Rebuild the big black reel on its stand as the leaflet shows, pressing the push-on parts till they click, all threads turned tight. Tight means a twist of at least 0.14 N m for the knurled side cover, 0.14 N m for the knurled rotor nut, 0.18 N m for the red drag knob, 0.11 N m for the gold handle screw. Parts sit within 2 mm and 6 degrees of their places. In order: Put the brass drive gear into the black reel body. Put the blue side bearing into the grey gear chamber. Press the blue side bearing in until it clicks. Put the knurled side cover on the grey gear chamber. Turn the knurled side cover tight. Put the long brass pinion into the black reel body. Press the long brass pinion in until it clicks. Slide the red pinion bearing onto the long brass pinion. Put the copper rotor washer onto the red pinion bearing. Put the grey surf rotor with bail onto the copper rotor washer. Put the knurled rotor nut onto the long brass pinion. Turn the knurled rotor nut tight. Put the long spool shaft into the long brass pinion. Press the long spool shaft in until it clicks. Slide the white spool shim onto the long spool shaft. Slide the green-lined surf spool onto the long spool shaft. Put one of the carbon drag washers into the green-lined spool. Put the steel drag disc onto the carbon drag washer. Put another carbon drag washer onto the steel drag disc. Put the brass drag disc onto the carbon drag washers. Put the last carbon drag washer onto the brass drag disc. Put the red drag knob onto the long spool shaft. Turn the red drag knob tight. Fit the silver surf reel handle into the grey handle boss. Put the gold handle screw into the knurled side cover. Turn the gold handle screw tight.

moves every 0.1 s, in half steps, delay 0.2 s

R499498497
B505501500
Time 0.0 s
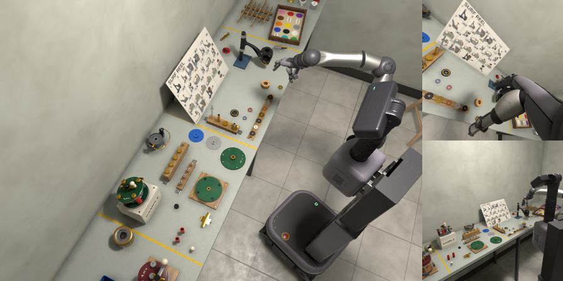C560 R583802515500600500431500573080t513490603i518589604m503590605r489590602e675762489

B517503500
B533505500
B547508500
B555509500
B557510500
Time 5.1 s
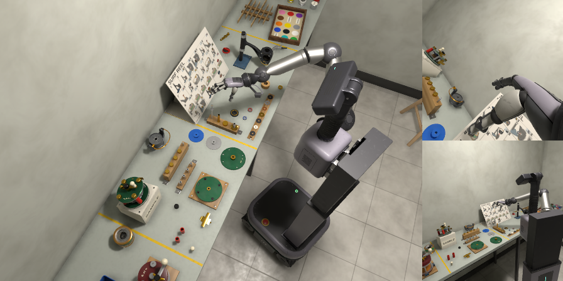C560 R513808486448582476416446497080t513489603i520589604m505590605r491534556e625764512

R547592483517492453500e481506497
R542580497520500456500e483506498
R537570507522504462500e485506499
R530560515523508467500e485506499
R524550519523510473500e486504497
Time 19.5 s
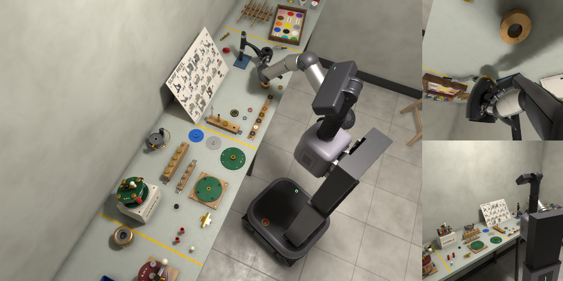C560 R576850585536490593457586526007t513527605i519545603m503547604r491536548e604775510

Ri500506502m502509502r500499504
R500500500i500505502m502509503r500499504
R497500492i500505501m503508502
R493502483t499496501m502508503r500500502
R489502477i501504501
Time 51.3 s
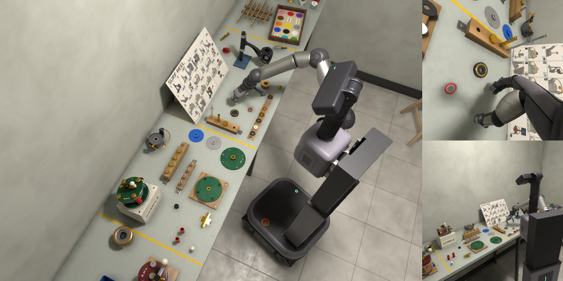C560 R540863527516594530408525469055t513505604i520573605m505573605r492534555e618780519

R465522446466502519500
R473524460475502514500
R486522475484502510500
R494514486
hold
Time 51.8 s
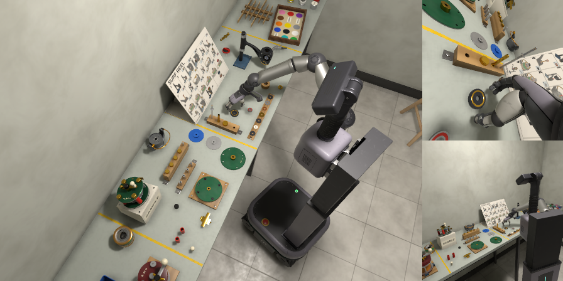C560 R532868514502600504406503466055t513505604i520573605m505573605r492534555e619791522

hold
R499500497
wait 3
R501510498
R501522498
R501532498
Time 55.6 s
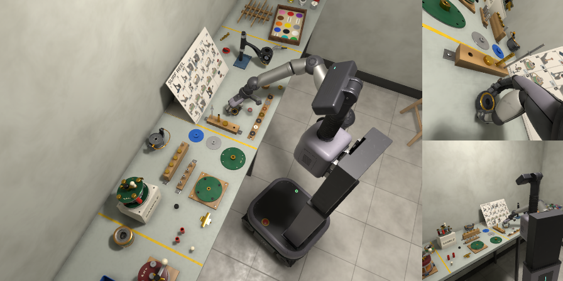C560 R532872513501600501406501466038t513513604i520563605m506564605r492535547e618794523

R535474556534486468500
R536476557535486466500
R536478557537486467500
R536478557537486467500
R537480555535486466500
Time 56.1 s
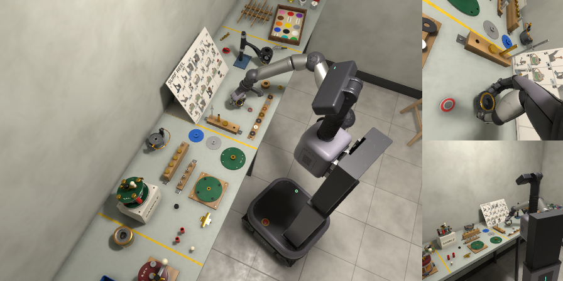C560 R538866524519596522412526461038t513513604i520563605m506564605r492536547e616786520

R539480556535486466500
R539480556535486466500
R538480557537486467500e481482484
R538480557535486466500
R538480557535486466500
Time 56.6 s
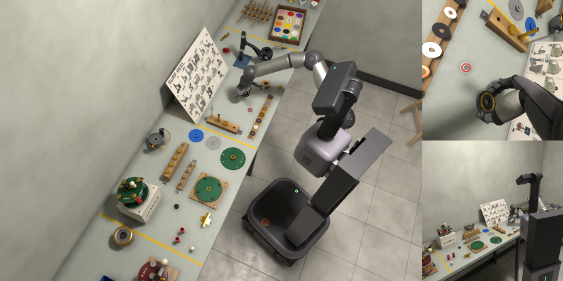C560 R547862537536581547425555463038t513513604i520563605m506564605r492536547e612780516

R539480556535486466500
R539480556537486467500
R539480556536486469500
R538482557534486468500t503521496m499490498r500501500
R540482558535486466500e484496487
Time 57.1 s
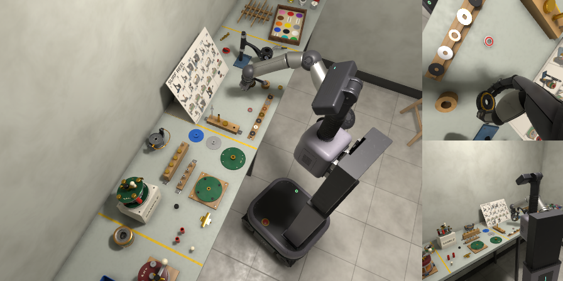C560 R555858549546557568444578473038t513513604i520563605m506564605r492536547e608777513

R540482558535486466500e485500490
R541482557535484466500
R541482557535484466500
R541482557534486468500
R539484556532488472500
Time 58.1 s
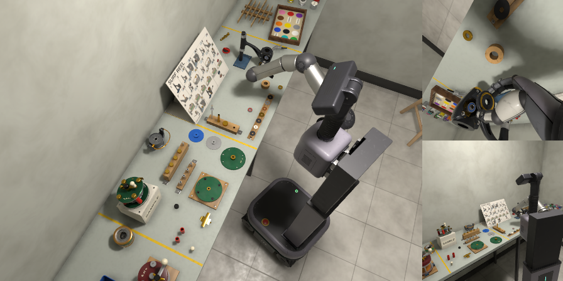C560 R570850573543502590483598506038t514513605i520563605m505564605r492536547e602777509

Rt500521495
R501498498
hold
hold
hold
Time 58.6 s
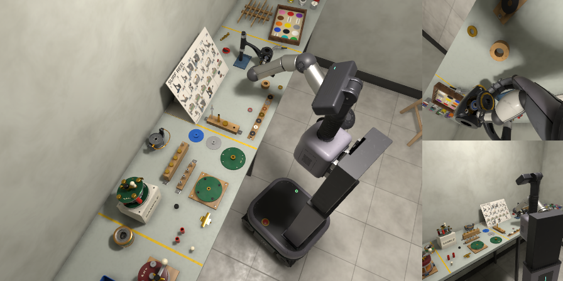C560 R571850575543500590484598507038t513513604i520563605m505564605r492536547e603777509

hold
R505498512
R512498524e512508513
R520498535e516512517
R521498538e516512517
R518498531e512510513
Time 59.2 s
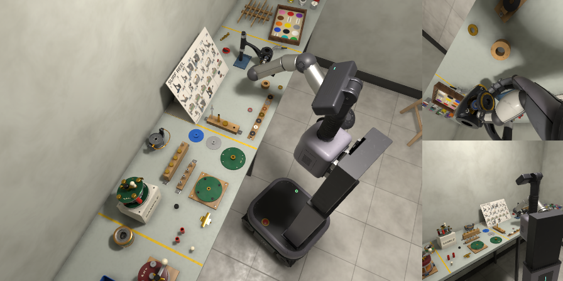C560 R572850577543500590484598507038t513513604i520563605m505564605r492536547e603777510

R513498522e509506509
hold
R503498504504500504500
R503498504518500531500
R501498503533500564500e528474503
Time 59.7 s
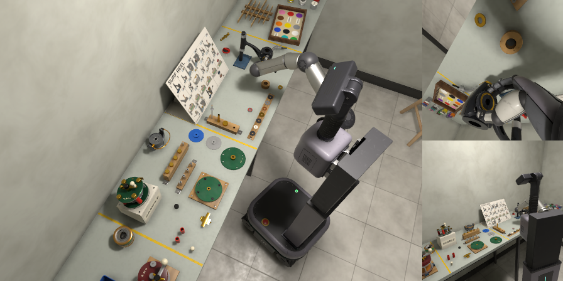C560 R575850583543500590484598507038t513513604i520563605m505564605r492536547e606779512

R502498501544500590500
R502498501549500603500e549488518
R502498501549498606500
R502498501550498609500
R502498501552498609500
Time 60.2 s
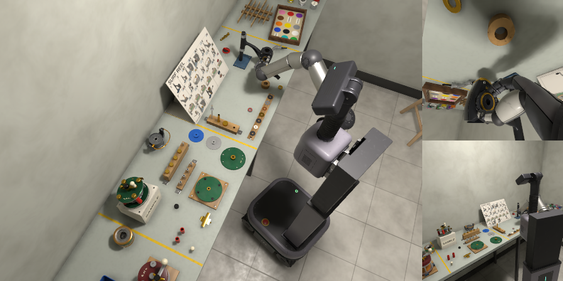C560 R575850583543499590448581526038t513513604i520563605m505564605r492536547e610775513

R500496500550498604500e505544521
R500496500537498577500
hold
hold
hold
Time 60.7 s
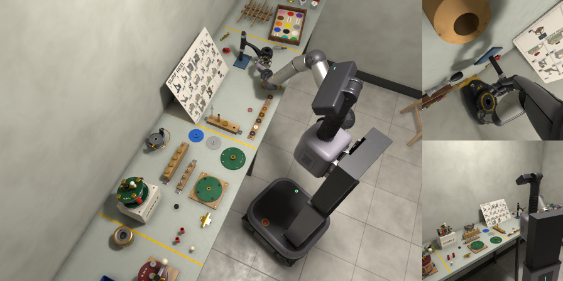C560 R575850583543500590411517542038t512513604i520563605m505564605r492536547e615782518

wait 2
Rt501511499i499495499m500495499
Rt499500500i500499500m500499500
Rt500499500i500501500m500501500
Rt500498500i500503500m500503500
Rt500497500i500504500m500504500
Rt500495500i500507500m500506500r500499502
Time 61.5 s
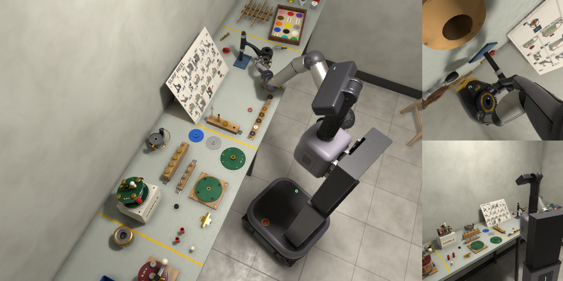C560 R575850583542500591410509542042t512510604i520565605m505566605r492536547e615783519

Rm500506500r500499504
Rt501498500m500505500r500499504
Ri500501500m500504500r500499505
Rm501502500r500499504
R497500492r500499504e486494493
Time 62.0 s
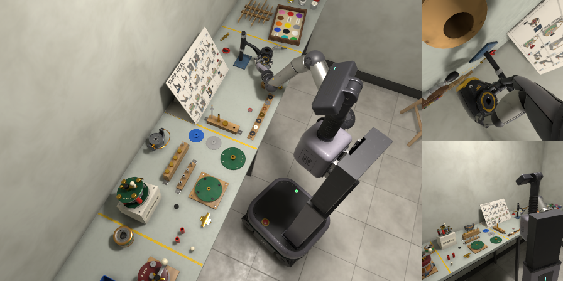C560 R575850583543500590410509542053t512506604i520572605m505572605r492535551e615783519

R491500482499500497500e471486483
R484500478495500488500m500499500e463482477
R480500481489500478500m500498500
R480502490484500469500
R482504495482500464500
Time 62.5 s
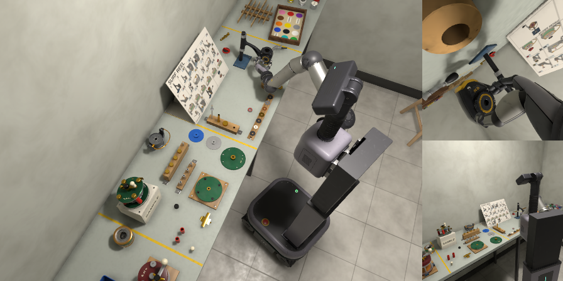C560 R573850581542500591410512542053t513506604i520572605m506573605r492534555e611781517

R484504501483500462500
R487504503485500468500
R494502508488500476500
R501500512
R507510513497500492500
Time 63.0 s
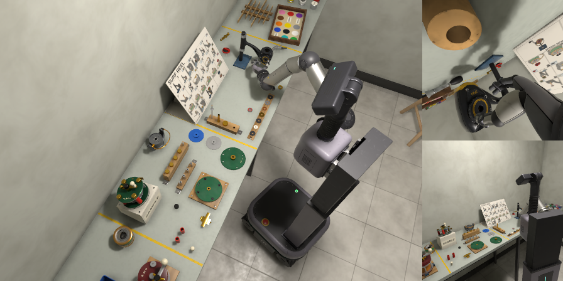C560 R570851581543500591416537539052t513506604i520572605m506572605r492534555e607778513

R512532506499500497500
R502548505t500501500
R478552516
R457530527t503502501
R443500532t504503501
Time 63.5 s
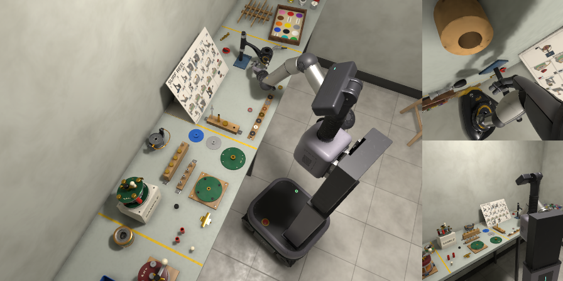C560 R571856583543500590418543539053t510506604i520572605m506572605r492534555e606781513

R452466529
R470440519t501506500e505474494
R502430505t499506500e524450497
R532436489t497506500e538440499
R555462481t496504500
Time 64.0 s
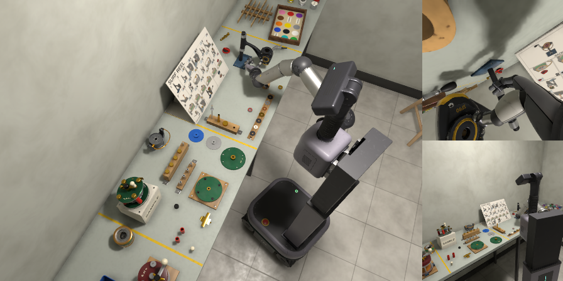C560 R562854587543500590418543539053t516505605i520572605m506572605r492534555e601786512

R566494475t495502500
R557528480t495498500
R538556488t497495500
R508566502t500493501
R476560517t503493501
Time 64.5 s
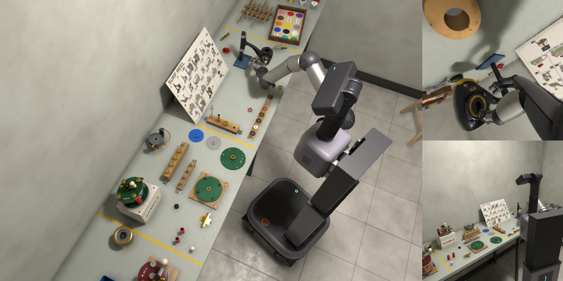C560 R570850583542500591418542539045t510514604i520572605m506572605r492534555e607777512

R454536528t505494501
R443502534t507497500
R452468529t507501500
R470440519t505505500
R501432503t501507501e524452497
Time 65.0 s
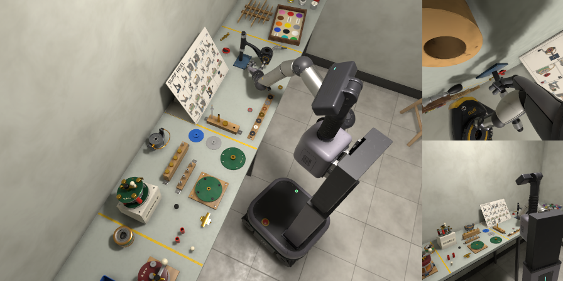C560 R565858586543500590419543539059t513500604i520572605m506572605r492534555e602786513

R532436489t497508501
R553462480t494508500
R564492476t492505500
R557526480t491501500
R538552488t493495500
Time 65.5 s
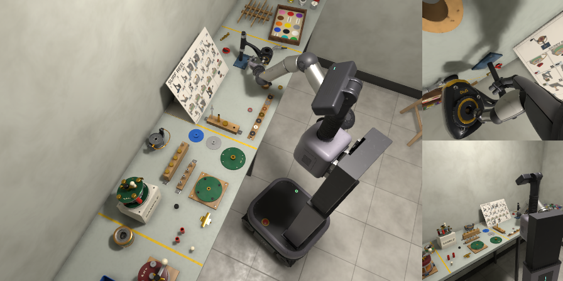C560 R567849584543500590418542539044t517515604i520572605m506572605r492534555e607778512

R520558497t497492500
R511544501t501490501
R505522503t504492501
Rt506494501
R505502503t508496501
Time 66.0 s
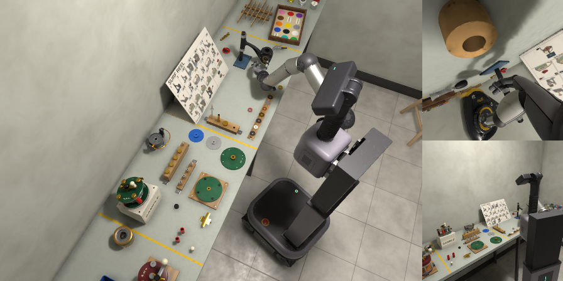C560 R571857582543500590418543539051t506508604i520572605m506572605r492534555e606781514

Rt508497500
R500502504t507499500
R482510513t507500500
R462518521t507501500
R447506529t506503500
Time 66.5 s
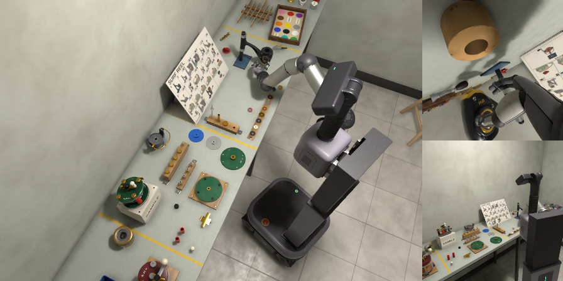C560 R571857583543499590418543539056t511503604i520572605m506572605r492534555e606782514

R443482532t503506500
R459450524t499507500e497490496
R483430512t496507501
R518430496t494506501
R545446482t493504501
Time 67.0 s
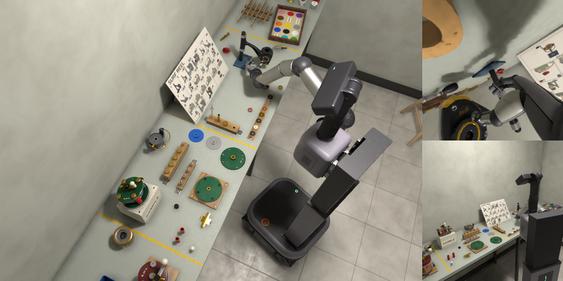C560 R562855587543500590418543539054t520505604i520572605m506572605r492534555e601787513

R561478477t493503500
R564512476t493500500
R548544484t494496500
R525562495t497494500
R492564512t501492500
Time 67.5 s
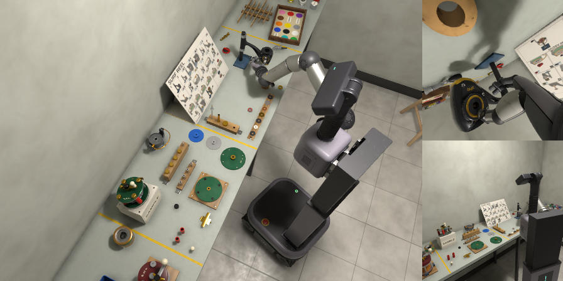C560 R570849583542500591418542538045t510514604i520572605m506572605r492534555e607777513

R463550524t504493500
R446518531t507496500
R444486530t508500501
R460454522t507504501e498488495
R483434512t503505501e515464497
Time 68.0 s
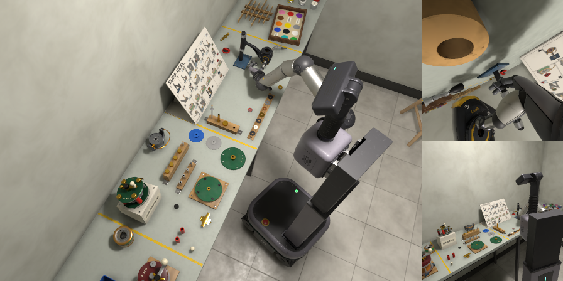C560 R566859586543500590419543539057t510502604i520572605m506572605r492534555e603786514

R518432496t500507500
R544444484t497507500
R562476475t494504500
R565510474t494500500
R549544482t495497500
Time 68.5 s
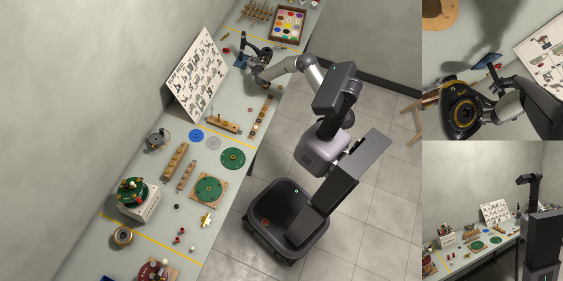C560 R565848586543500590418542539048t517511604i520572605m506572605r492534555e605780513

R525564495t498495500
R490566511t501494501
R463554524t506495501
R446520531t508498501
R443486532t508503501
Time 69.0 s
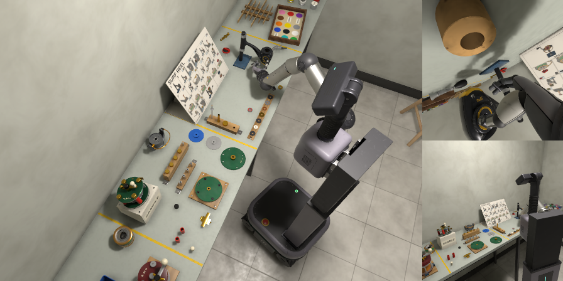C560 R570857583543500590418543539054t506505604i520572605m506572605r492534555e606782514

R459452524t507507501e498488495
R483434512t503510501e515464497
R517432497t499510500
R543442486t495510500
R561474477t492506500
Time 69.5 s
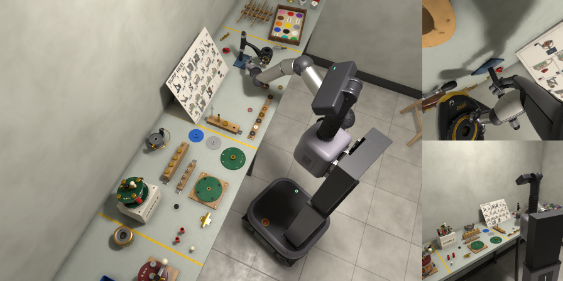C560 R562853587543500590418543539055t525503604i520572605m506572605r492534555e602785513

R564510476t490501500
R549544482t490496500
R525562495t493493500
R493556510t498491501
R469542520t505491501
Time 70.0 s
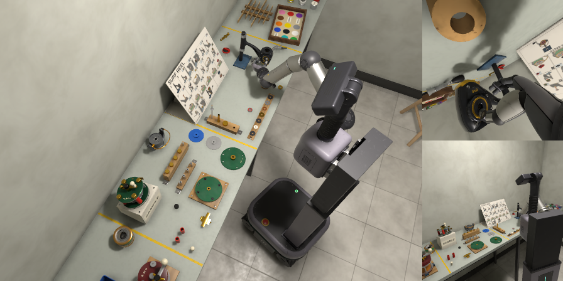C560 R571852583542500591418542539044t508515603i520572605m506572605r492534555e608778513

R467520521t508495501
Rt509501501
Rt508504501
Rt507506501
Rt507508501
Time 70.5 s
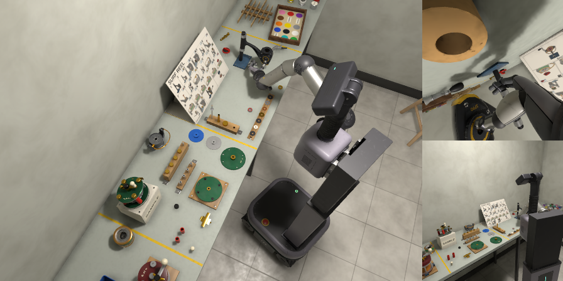C560 R567858585543499590419543539059t509500604i520572605m506572605r492534555e604786514

Rt507510501
R499502497t508511501
R497500487497500496500t508513501
R500494482494500490500t507512500
R505484480489500478500t502506500
R514476482484498469500t497498500e509462491
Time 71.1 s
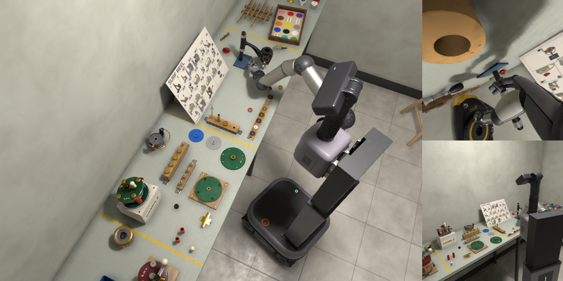C560 R567858584543500590419545539048t517511605i520572605m506572605r492534555e603785513

R521472486481500461500t495495500e510460489
R524472488479500458500
R525472490480500456500
R523472489481500459500t499498500
R522476491483500462500
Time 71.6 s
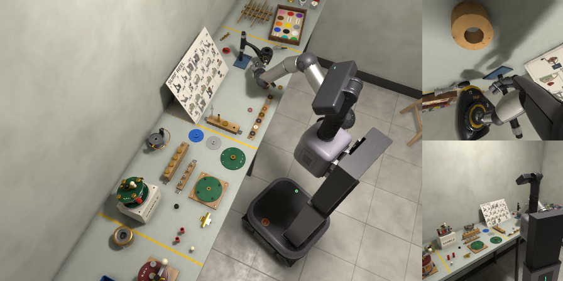C560 R570854582543500590432565533050t513508605i520572605m506572605r492534555e604779512

R519480498485500472500
R518486509491500482500
R513492513
R510496512
hold
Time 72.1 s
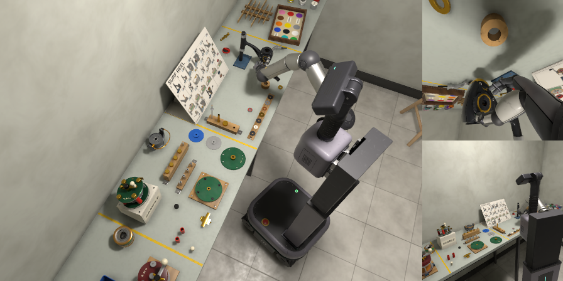C560 R574850582543500590447581525052t513507605i520572605m506572605r492534555e605773509

hold
hold
Rt500503500i500496500m500496500
Rt500504500i500495500m500495500
Ri500495500m500495500
Rt500504500i500495500m500495500
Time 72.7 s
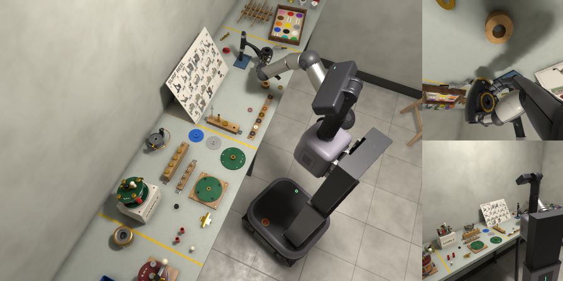C560 R575850583543500590448582525049t513508605i520570605m506570605r492534555e606773509

Rt500504500i500495500m500495500
Rt499500500i500495500m500495500
Rt500503500i500499500m500498500
Rt500513498i499495499m499495498r500500499
Rt501522495i499491498m499491497r500500497
Rt501524495i499490498m499490497
Rt501524495i499487498m500488497
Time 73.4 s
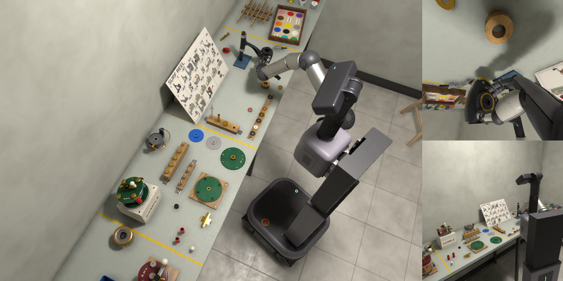C560 R575850583543500590448582525039t513512605i520564605m505564605r492534555e605773509

R497498496505500512500m500487497r500500498
R497498496512500524500r500500498
R499498497518500536500r500500498
R499496497520500539500
R499496497519500541500t504524494r500500498e523506516
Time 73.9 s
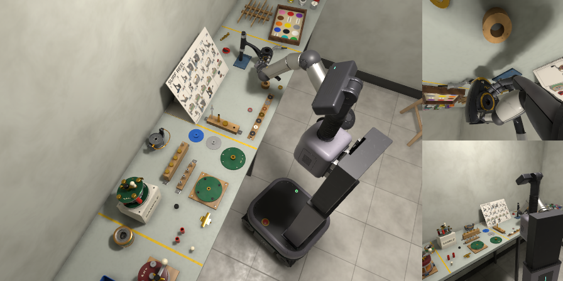C560 R575850583543500590442577527038t511513605i521563605m506564605r492534551e606773510

R496496498520500539500
R496496498517500533500t506524494r500501498
R499494497514500525500
R499494497511500519500t508524494r500501499
R499494497508500515500
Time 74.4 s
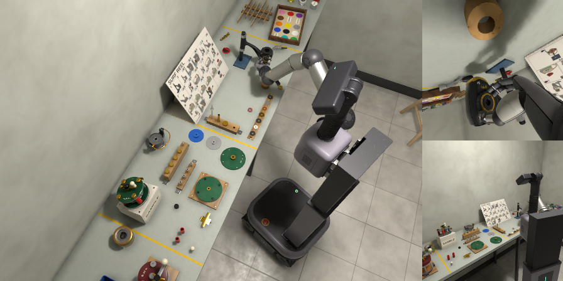C560 R575850583543500590425556535038t510513604i521562605m506564605r492535548e609775512

R499498497499500497500
Ri497489497r500501499
hold
hold
hold
